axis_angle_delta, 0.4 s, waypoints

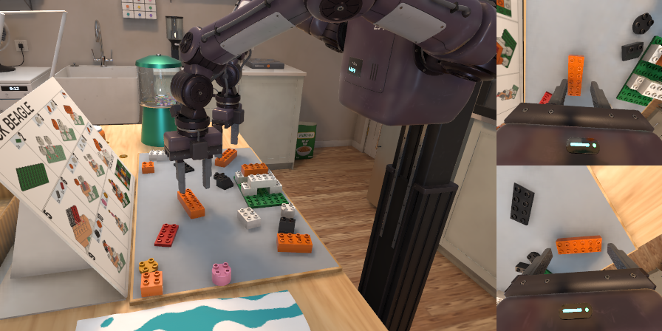R 411 -207 55, 0 0 -100, -57 -82 0, 108. L 536 37 65, -1 0 -100, -98 -20 1, 44. Base. Camera 614 698 410, -26 -87 -41, -96 27 5

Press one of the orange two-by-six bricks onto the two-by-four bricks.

right position: 0.0 0.0 0.0
left position: 0.8 0.1 -1.1; rotation: 0.08 -0.79 0.61 0.8
base: 0.0 0.0 0.0
